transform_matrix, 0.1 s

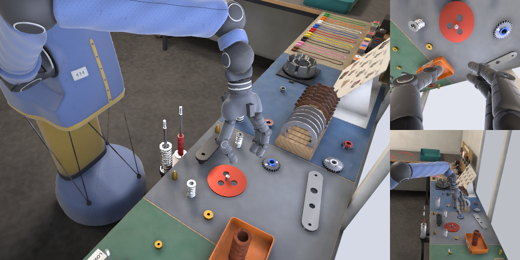R 923 -117 193, 32 -19 -93, 52 86 0, 54, tips 0 -39 176, 15 38 178, -15 38 178. Base. Camera 1089 -664 782, -38 63 -68, 84 54 3
matrix: -0.793 0.518 0.319 0.923 0.481 0.855 -0.194 -0.117 -0.374 0.000 -0.928 0.193; gripper: 0.054; thumb: 0.000 -0.039 0.176; index: 0.015 0.038 0.178; middle: -0.015 0.038 0.178
base: 0.000 0.000 0.000

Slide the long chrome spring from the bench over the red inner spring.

matrix: -0.796 0.517 0.315 0.900 0.481 0.856 -0.188 -0.069 -0.367 0.002 -0.930 0.193; gripper: 0.055; thumb: 0.000 -0.038 0.176
